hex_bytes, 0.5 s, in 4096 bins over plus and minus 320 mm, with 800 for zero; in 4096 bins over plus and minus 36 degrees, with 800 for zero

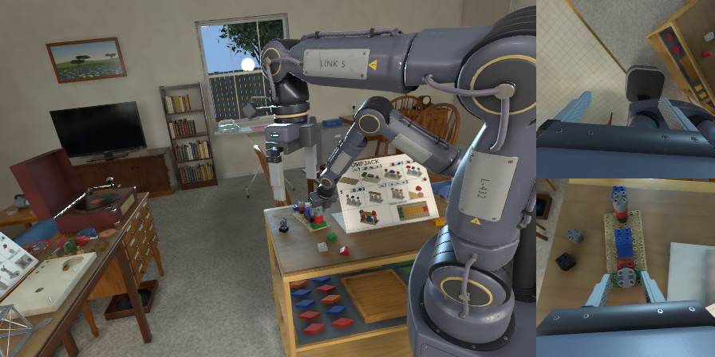R 158 566 1135, -17 86 49, 94 0 34, 48. L 35 199 530, 0 100 0, 59 0 81, 110. Base. Camera 661, -4 33 94, 99 11 0

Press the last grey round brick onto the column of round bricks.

80180B8028008008008F8800800800800800800000800800800
